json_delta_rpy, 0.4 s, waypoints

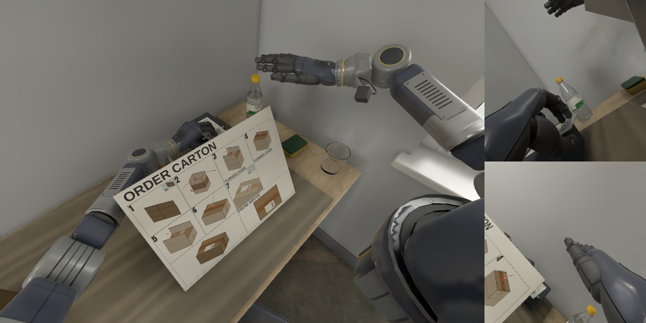R 543 -301 298, 37 44 -82, 53 63 57, 28, tips 56 104 74, 26 141 100, 4 153 102, -18 145 97, -39 123 85. L 662 -110 92, 32 -67 -67, -29 60 -74, 27, tips 15 -26 125, 23 -68 125, 6 -68 125, -10 -41 66, -21 -39 59. Base. Head -20 50. Camera 106 -28 625, 60 -22 -77, -34 -94 0

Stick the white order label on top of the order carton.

{"right": {"position": {"x": -0.3, "y": 0.2, "z": 0.1}, "grip": 0.30, "index": {"index_x": 0.5, "index_y": 2.9, "index_z": -4.2}, "middle": {"middle_x": 0.0, "middle_y": -0.3, "middle_z": 0.1}, "ring": {"ring_x": 0.0, "ring_y": 0.2, "ring_z": 0.1}, "little": {"little_x": 0.1, "little_y": 0.0, "little_z": 0.0}}, "left": {"position": {"x": 4.4, "y": -4.3, "z": -1.9}, "rotation": {"roll": 0.0, "pitch": 0.0, "yaw": 0.1}, "grip": 0.21, "thumb": {"thumb_x": 0.0, "thumb_y": -5.0, "thumb_z": 0.0}, "index": {"index_x": 0.0, "index_y": 4.0, "index_z": 0.0}, "middle": {"middle_x": 0.0, "middle_y": 4.0, "middle_z": 0.0}, "ring": {"ring_x": 0.0, "ring_y": -0.1, "ring_z": 0.1}, "little": {"little_x": 0.5, "little_y": -0.1, "little_z": 0.5}}, "base": {"forward": 0.0, "left": -0.2, "turn_left": 0.0}, "head": {"pan": -0.1, "tilt": 0.0}}
